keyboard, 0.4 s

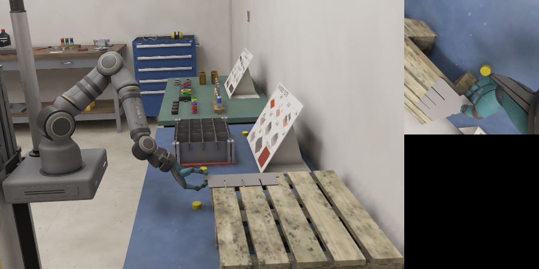R -11 564 1232, 100 0 3, 0 100 0, 18, tips 12 24 104, 20 55 106, 5 55 105. Base. Camera 1444, -1 32 95, 100 3 0

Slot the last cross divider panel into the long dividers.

> x9 thumb 0 4 0 index 0 -7 -1 middle 0 -4 0
